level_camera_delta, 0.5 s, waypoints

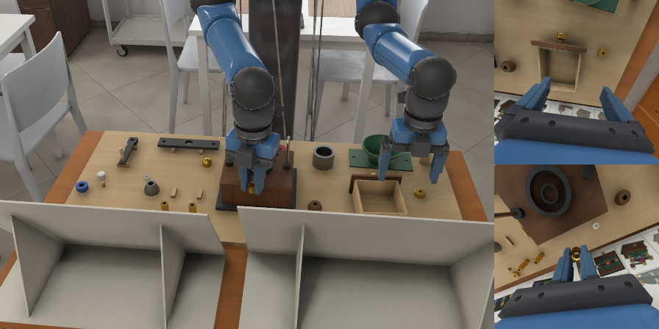R 8 667 765, 0 100 0, 93 0 -36, 18. L 327 663 791, 0 100 0, 100 0 -9, 94. Base. Camera 787, 0 63 78, 100 0 0

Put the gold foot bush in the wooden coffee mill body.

R500464499500500500482 L500464500 B500500500
